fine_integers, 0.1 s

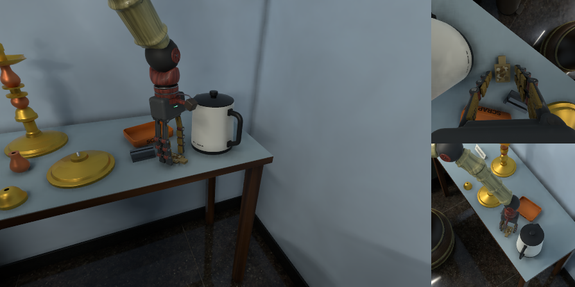R 732 -80 26, -1 -5 -100, -99 13 1, 58. Camera 250 -403 396, 80 31 -51, 38 -92 4
73181,-8046,2560,20408,-23311,446,5837

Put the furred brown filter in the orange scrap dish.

73256,-8045,2246,20422,-23319,473,5837
